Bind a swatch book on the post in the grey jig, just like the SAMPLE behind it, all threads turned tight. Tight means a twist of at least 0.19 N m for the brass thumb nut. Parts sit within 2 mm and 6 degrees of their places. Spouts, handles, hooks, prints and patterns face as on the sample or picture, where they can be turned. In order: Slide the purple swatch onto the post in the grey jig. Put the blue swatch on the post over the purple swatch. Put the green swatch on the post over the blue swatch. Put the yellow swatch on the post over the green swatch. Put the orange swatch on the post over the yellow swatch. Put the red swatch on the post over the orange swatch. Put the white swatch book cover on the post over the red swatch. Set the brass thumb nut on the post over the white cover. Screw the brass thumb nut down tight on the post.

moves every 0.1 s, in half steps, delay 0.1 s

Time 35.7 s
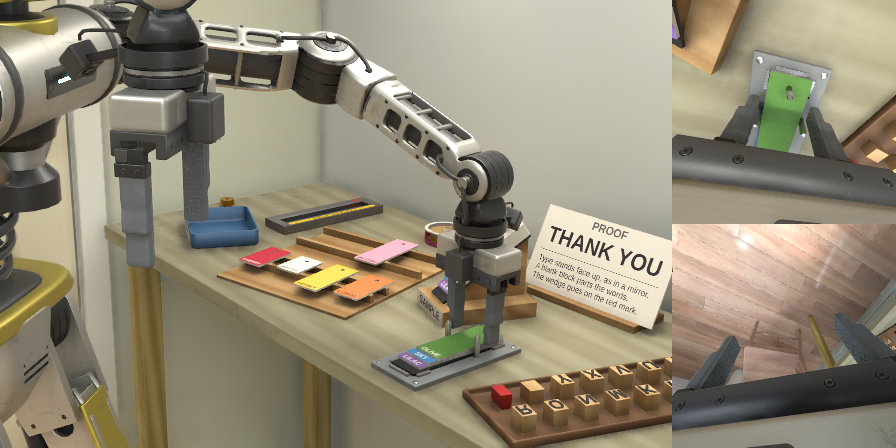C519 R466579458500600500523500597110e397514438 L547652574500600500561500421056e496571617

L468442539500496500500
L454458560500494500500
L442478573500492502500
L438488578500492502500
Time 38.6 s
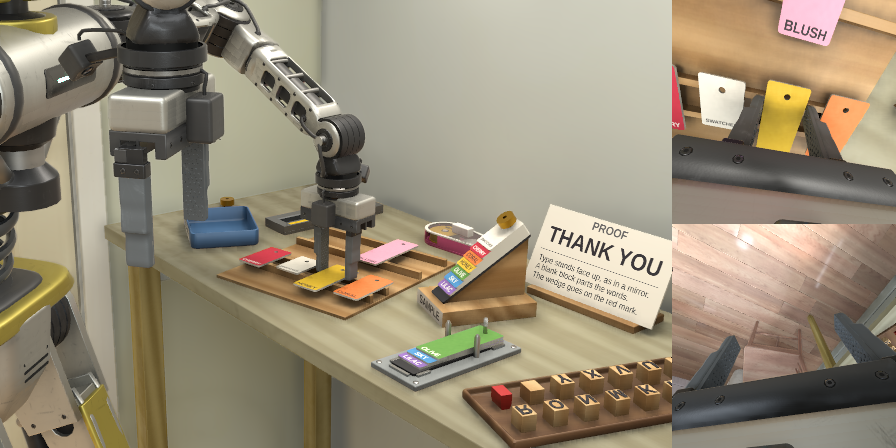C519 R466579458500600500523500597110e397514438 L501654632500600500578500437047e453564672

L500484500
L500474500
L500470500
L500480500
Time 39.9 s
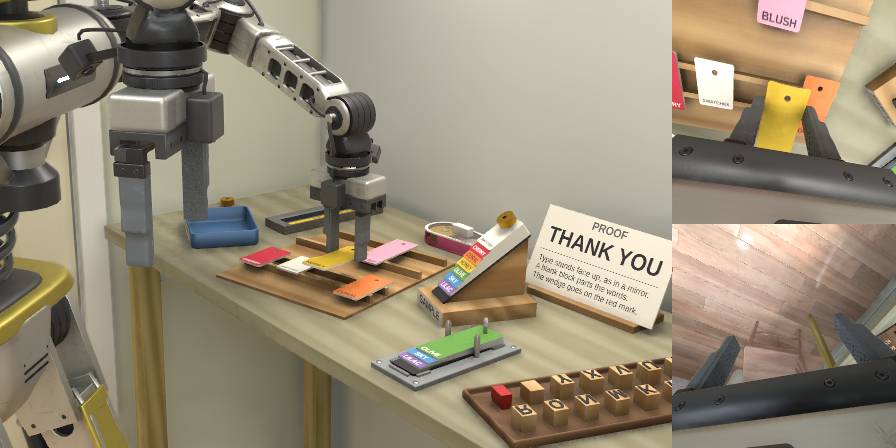C519 R465579458500600500523500597110e397514438 L506644626500600500576500435045e456562670

L569480417500510500500e585484436
L569486417500510500500
L571486417500510500500
L569490415500510498500
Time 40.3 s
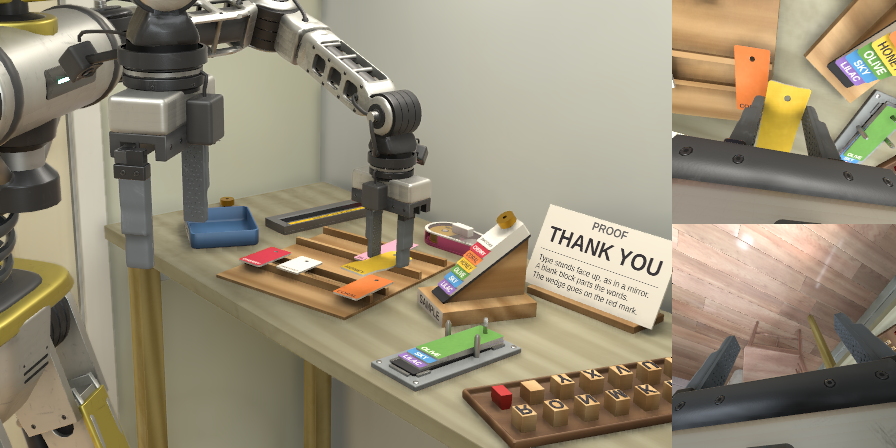C519 R466579458500600500523500597110e397515438 L522639607499600500571501430045e476559656

L569498417500510498500
L571502417498510500500
L569506417498508500500
L564512424500508498500
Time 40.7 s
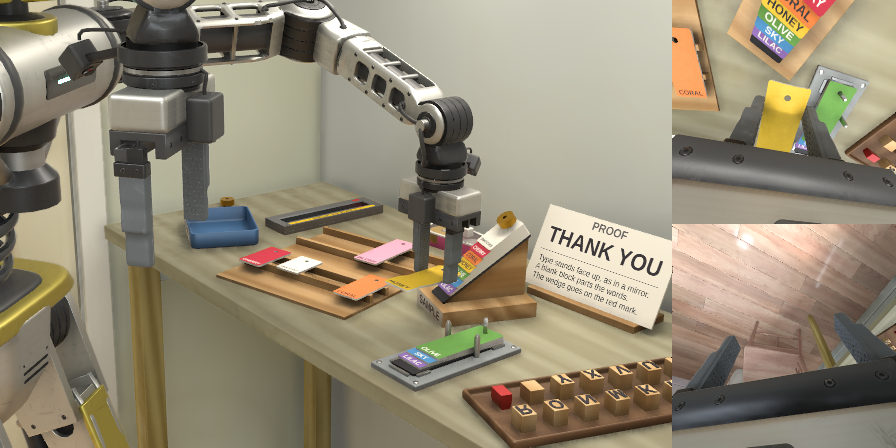C519 R466579458500600500523500597110e397515438 L537638589499600500565501424045e490561637

L555520435500508498500
L532532461
L511538489500502498500
L502526504
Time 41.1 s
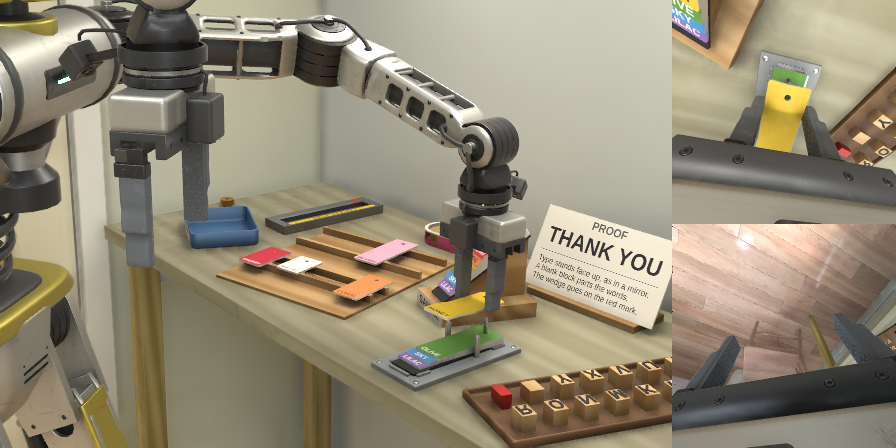C519 R466579458500600500523500597110e397515438 L548643574499600500562501421045e496566619

hold
L502500500
hold
hold
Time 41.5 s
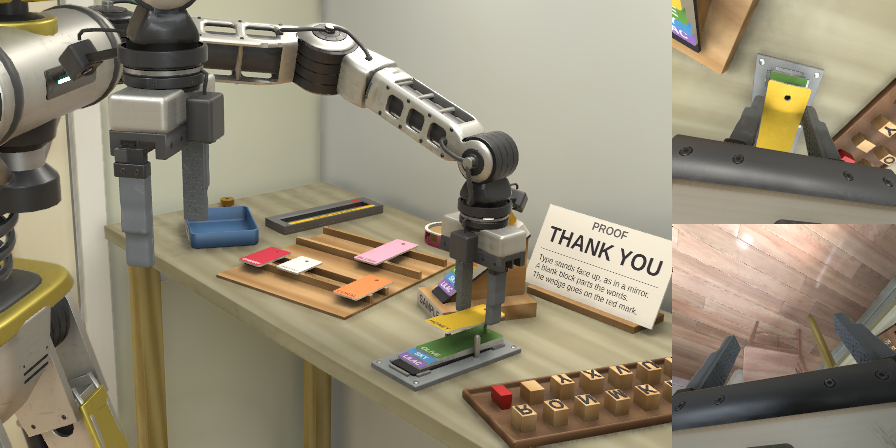C519 R466579458500600500523500597110e397515438 L548646575500600500561500421045e496568618

L500506502
L498514502
L498516502
L500512500
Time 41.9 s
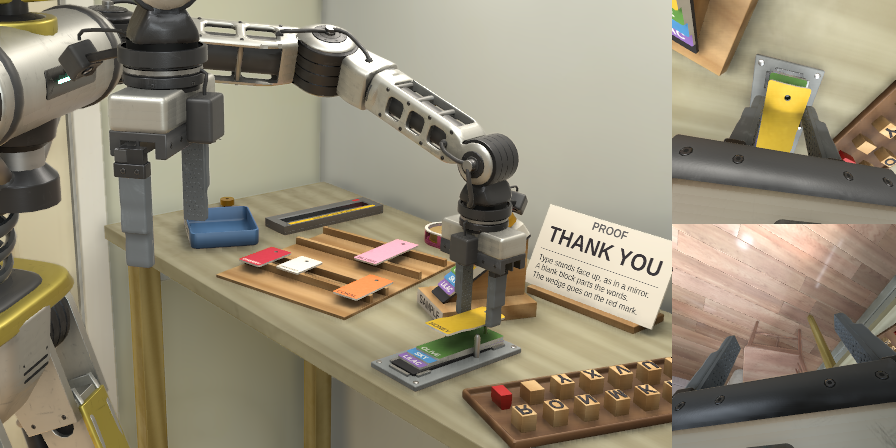C519 R466579458500600500523500597110e397515438 L548647575500600500561500421045e496568618

L500514500
L500516500
L500518500
L500516500
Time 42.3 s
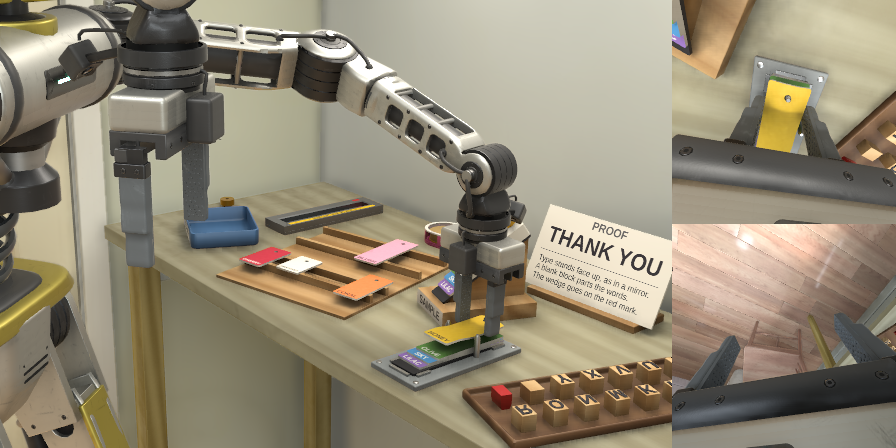C519 R466579458500600500523500597110e397515438 L548651575500600500561500421045e496570617

L500512500
L500508500
hold
hold
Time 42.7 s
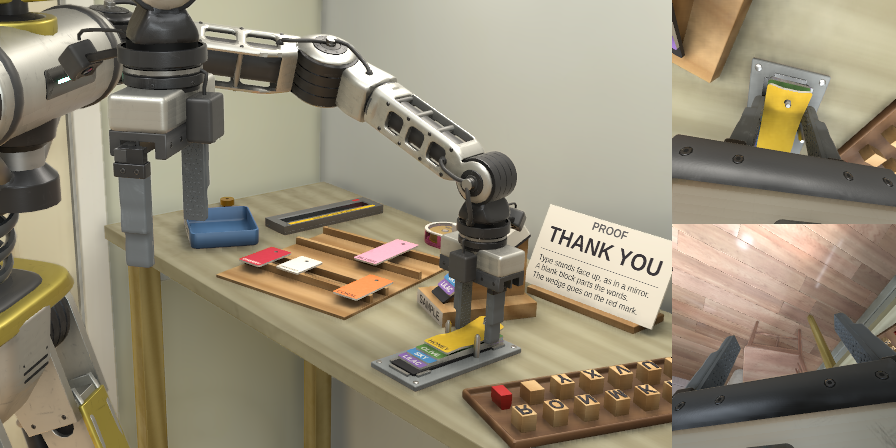C519 R466579458500600500523500597110e397515438 L548653575500600500561500421044e496572617

hold
L500500500500500500503
hold
L500500500500500500510
